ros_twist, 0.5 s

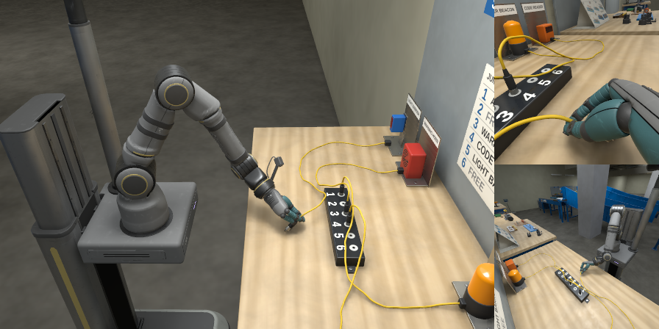R 500 0 31, 76 7 -65, 8 -100 -2, 0, tips 12 38 104, 14 45 105, 5 37 56. Base. Camera 416 -850 773, -6 83 -55, 100 4 -4

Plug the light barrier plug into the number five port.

twist: {linear: {x: -0.008, y: 0.061, z: -0.018}, angular: {x: -0.05, y: 0.65, z: -0.13}}
gripper: {position: 0.000}
thumb: {thumb_x: 0.000, thumb_y: 0.000, thumb_z: 0.000}
index: {index_x: 0.000, index_y: 0.000, index_z: 0.000}
middle: {middle_x: 0.000, middle_y: 0.000, middle_z: 0.000}
cmd_vel: {linear: {x: 0.000, y: 0.000}, angular: {z: 0.000}}
